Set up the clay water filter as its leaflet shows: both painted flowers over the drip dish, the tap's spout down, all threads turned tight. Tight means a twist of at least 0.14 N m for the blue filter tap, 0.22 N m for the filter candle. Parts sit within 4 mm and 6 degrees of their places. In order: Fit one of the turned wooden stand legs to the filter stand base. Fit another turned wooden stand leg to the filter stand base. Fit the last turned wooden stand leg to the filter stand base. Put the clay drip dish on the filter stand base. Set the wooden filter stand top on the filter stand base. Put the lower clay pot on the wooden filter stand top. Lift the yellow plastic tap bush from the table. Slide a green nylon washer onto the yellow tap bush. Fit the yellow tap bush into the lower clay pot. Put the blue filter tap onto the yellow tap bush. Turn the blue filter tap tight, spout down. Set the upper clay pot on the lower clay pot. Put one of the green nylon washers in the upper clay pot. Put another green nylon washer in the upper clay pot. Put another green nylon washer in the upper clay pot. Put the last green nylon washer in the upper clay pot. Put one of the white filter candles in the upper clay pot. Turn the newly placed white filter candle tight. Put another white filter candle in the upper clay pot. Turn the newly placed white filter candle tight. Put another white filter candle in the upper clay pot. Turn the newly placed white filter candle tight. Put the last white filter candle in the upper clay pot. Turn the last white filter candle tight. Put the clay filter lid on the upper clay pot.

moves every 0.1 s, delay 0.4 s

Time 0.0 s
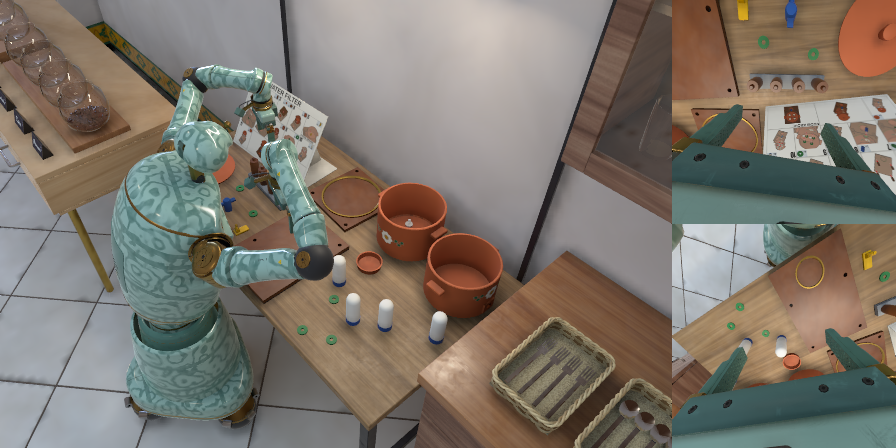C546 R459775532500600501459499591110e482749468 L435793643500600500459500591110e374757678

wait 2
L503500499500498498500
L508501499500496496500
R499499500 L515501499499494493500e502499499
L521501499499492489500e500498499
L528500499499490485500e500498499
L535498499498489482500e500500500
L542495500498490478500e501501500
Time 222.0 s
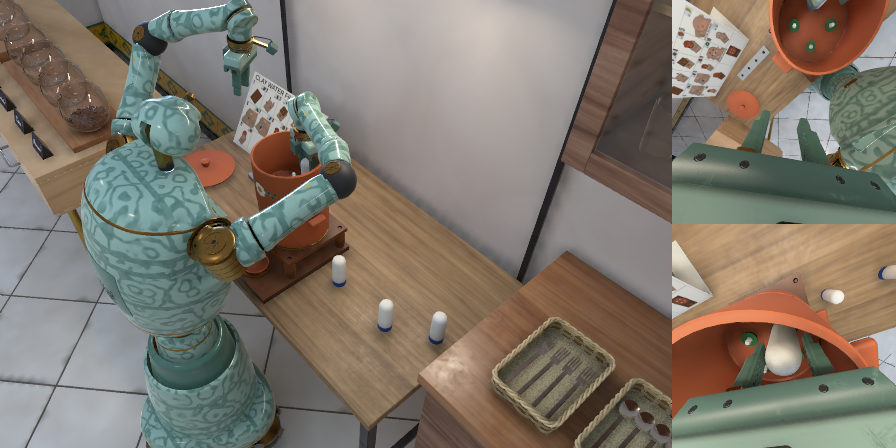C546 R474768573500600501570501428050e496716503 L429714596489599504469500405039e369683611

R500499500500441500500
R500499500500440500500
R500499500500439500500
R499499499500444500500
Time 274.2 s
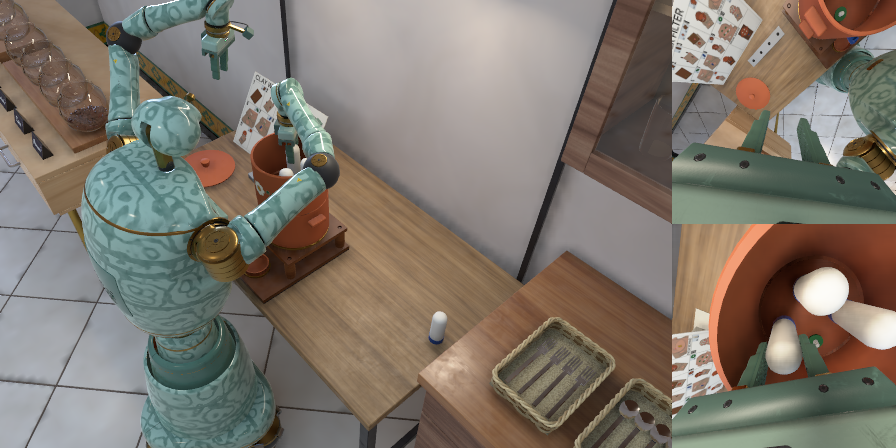C546 R461767588500600500462500407042e486726520 L412714617489599504469500405039e350685615

R498501500501558500500
R498501500501554500500e499515504
R498501500501535500500
R498501500501514500500
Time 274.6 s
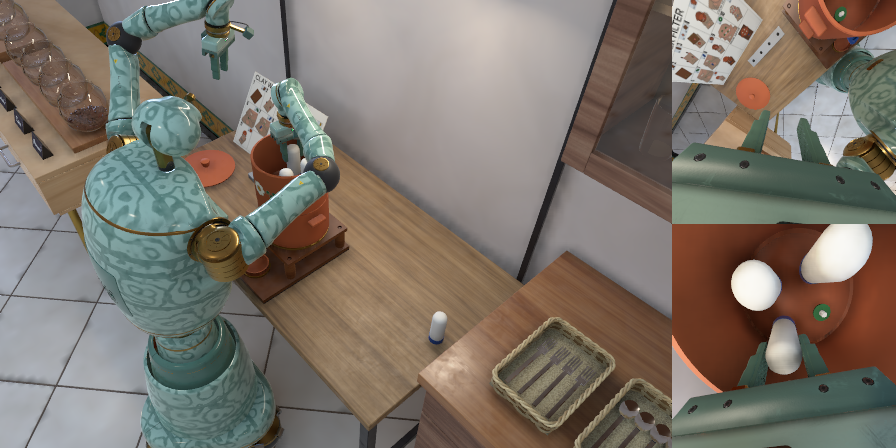C546 R461767588500600500406500466042e486729521 L412714617489599504469500405039e350685615

hold
hold
R498501500500500500510
R498501500500500500509
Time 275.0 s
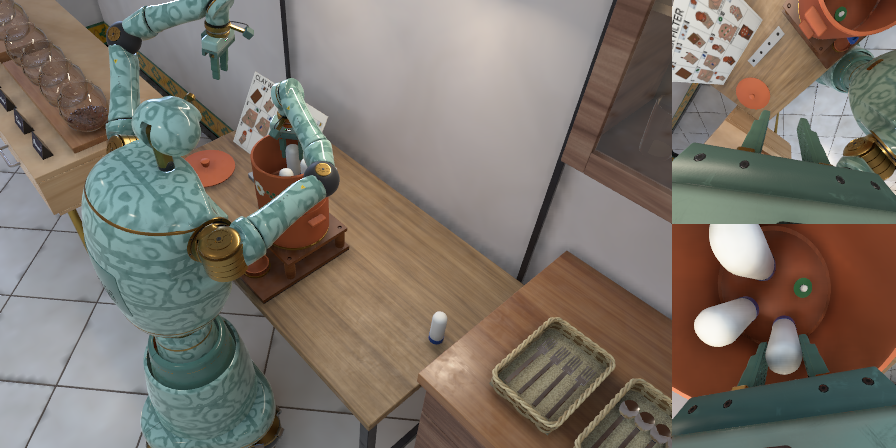C546 R461767588499600500404499527042e486733522 L411714617489599504469500405039e350685615

hold
hold
R500499499501497500500
R500499499500477500500
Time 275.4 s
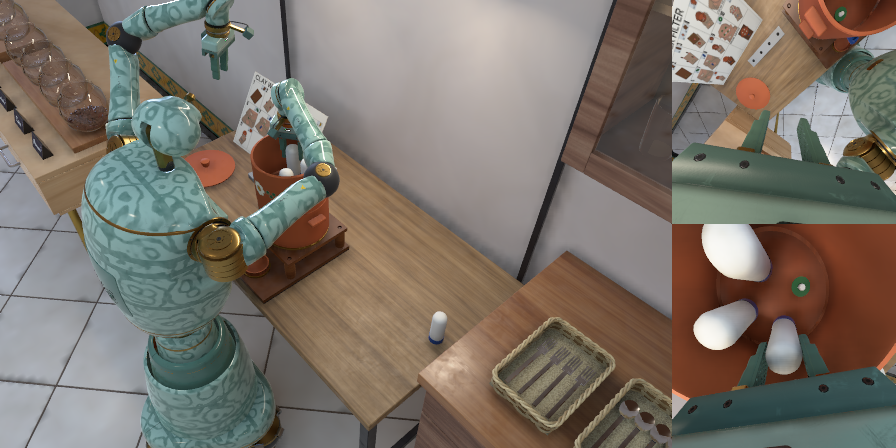C546 R461767588499600500404499527052e485733522 L411714617489599504469500405039e350685615

R500500500500456500500
R500499500500446500500
R500499499500444500500
R500499499500444500500
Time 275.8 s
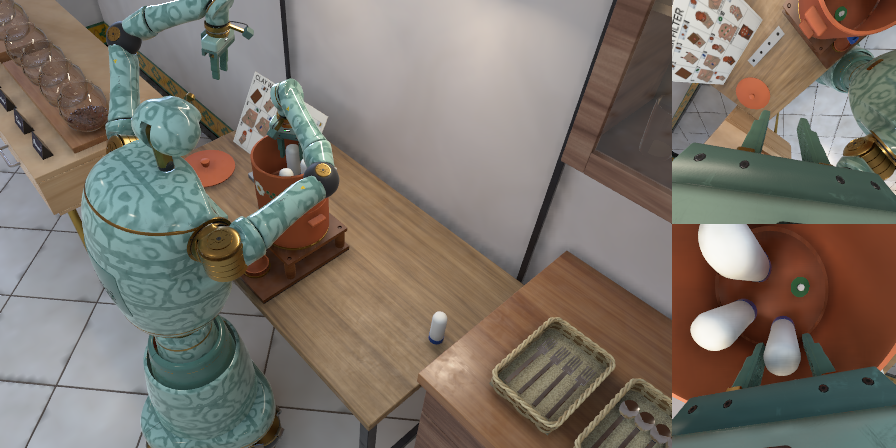C546 R461767588499600501402499522051e486733522 L411714617489599504469500405039e350685615

R500500499500444500500
R500499500500444500500
R500499500500443500500
R499499499500444500500e499494500
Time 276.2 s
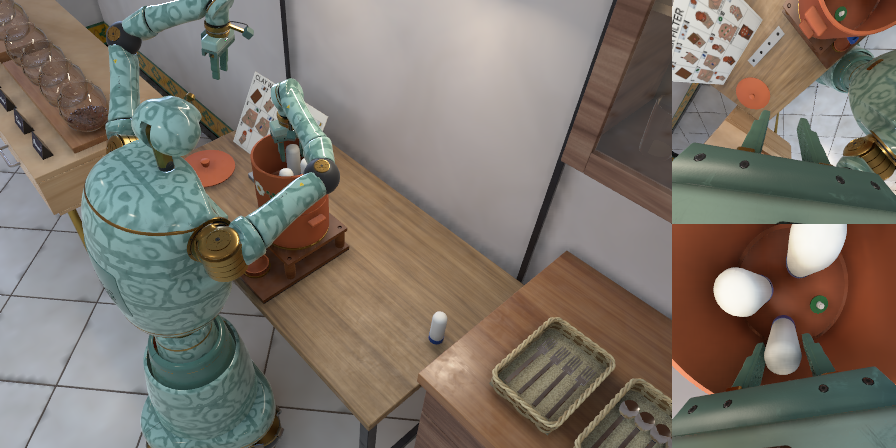C546 R461767588499600501415500447051e486728521 L411714617489599504469500405039e350685615

R500499499500445500500
R500500499500444500500
R500500500500443500500
R499499500500444500500
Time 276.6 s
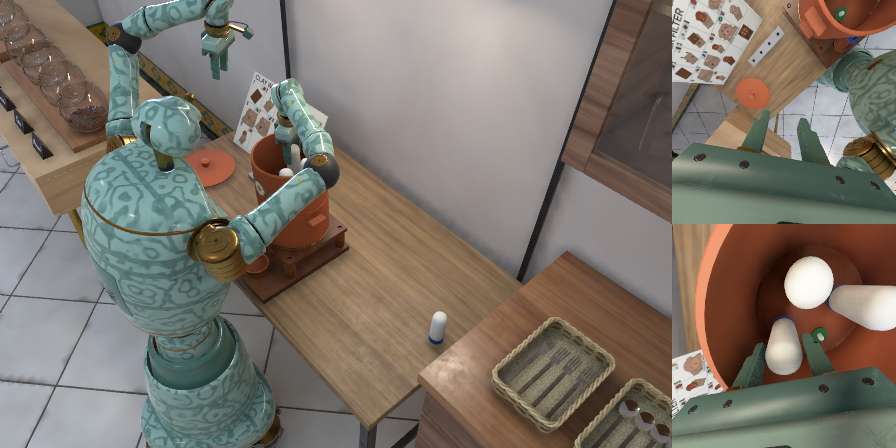C546 R461767588500600500482500402051e486724520 L411714617489599504469500405039e350685615

R499499499500444500500
R500499499500444500500
R500499499500444500500
R500499500500444500500
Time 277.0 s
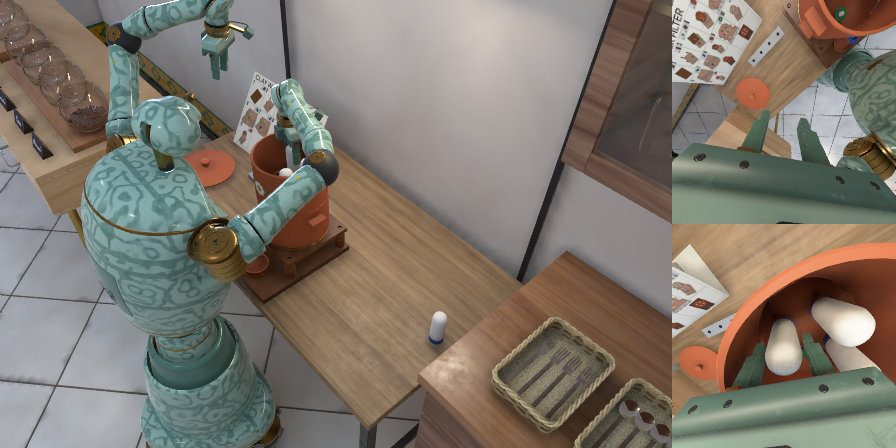C546 R461767588500600500560500420051e485720519 L411714617489599504469500405039e350685615

R500499500500443500500
R500500499500444501500e500497499
R500499499500444501500
R500499500500444500500
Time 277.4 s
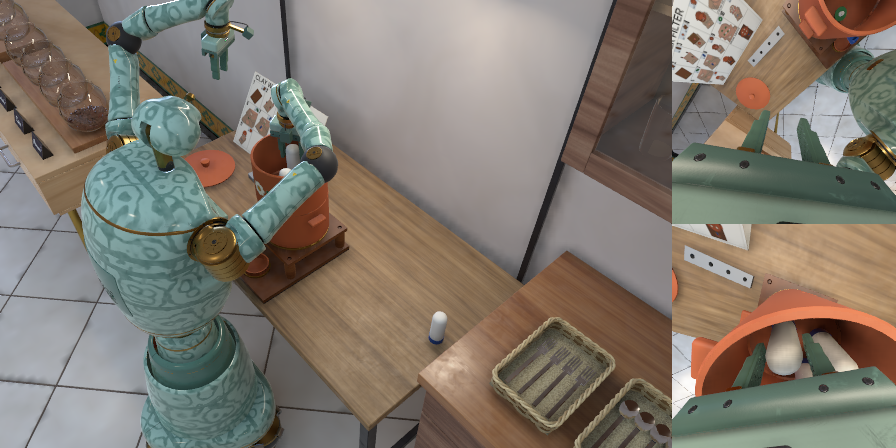C546 R461767588500600500599500489051e485717519 L411714617489599504469500405039e350685615

R499499500500444500500
R499500499500444500500
R500499499500448500500
R500499499500467500500
